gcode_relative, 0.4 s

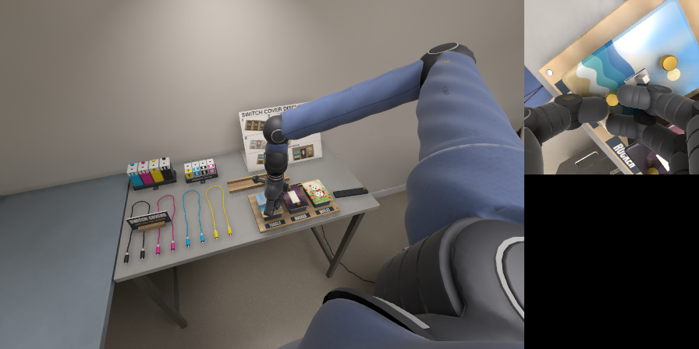R 577 -385 920, 0 1 -100, 60 -80 0, 1, tips 0 -14 158, 15 14 160, -15 5 157. Base. Head -32 43. Camera 126 -52 1635, 62 -38 -69, -53 -85 0

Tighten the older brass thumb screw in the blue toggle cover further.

G91 G1 X-1.5 Y2.5 Z-0.5 A-0.1 B-0.1 C-19.2 S0.0
M100 (thumb) 0.0 3.7 -1.4
M100 (index) 0.0 -3.9 -1.6
M100 (middle) 0.0 -3.0 -0.3
